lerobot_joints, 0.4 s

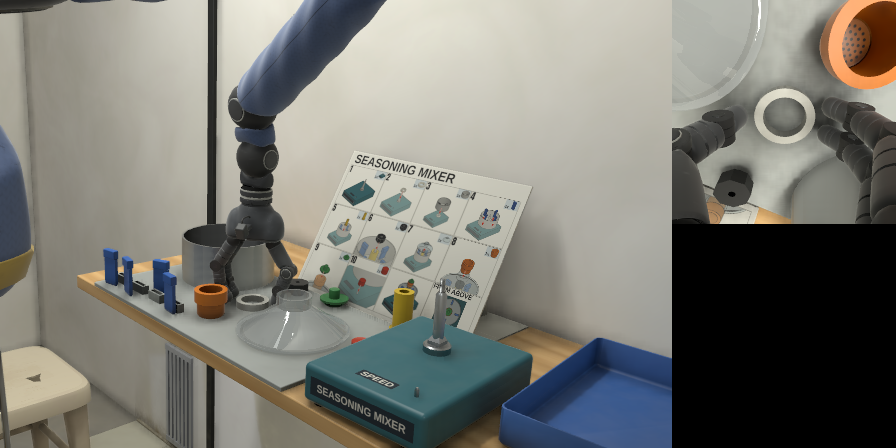R joints 97 12 -128 87 -53 9 65, 802 -15 34, 0 1 -100, -18 98 1, 72, tips 0 -48 177, 15 47 178, -15 47 178. Torso joints 841. Base. Camera -327 -744 523, 87 43 -25, 46 -89 5
{"j1.pos": 96.8, "j2.pos": 12.2, "j3.pos": -128.1, "j4.pos": 87.0, "j5.pos": -53.3, "j6.pos": 8.6, "j7.pos": 65.0, "grip.pos": 47, "thumb_x.pos": 0.0, "thumb_y.pos": -47.9, "thumb_z.pos": 176.7, "index_x.pos": 15.2, "index_y.pos": 46.6, "index_z.pos": 178.0, "middle_x.pos": -15.2, "middle_y.pos": 46.6, "middle_z.pos": 178.0, "t1.pos": 840.6, "forward.pos": 0.0, "left.pos": 0.0, "turn_left.pos": 0.0}

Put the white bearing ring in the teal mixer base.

{"j1.pos": 96.5, "j2.pos": 12.2, "j3.pos": -128.1, "j4.pos": 86.8, "j5.pos": -53.1, "j6.pos": 8.3, "j7.pos": 64.9, "grip.pos": 47, "thumb_x.pos": 0.0, "thumb_y.pos": -47.6, "thumb_z.pos": 176.7, "index_x.pos": 15.2, "index_y.pos": 46.9, "index_z.pos": 178.1, "middle_x.pos": -15.2, "middle_y.pos": 46.9, "middle_z.pos": 178.1, "t1.pos": 840.6, "forward.pos": -0.1, "left.pos": 0.1, "turn_left.pos": 0.0}
